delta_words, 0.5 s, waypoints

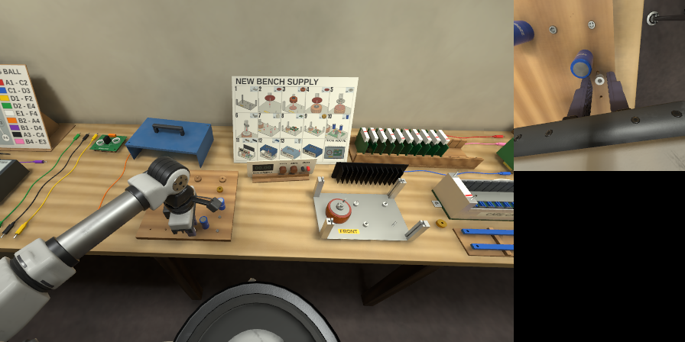R -182 574 302, 0 100 0, 9 0 -100, 23. Base. Head 0 48. Camera 609, 0 74 67, 100 0 0

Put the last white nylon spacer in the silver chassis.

R left 1 down 7 tipaway 0 close 23 B500500500
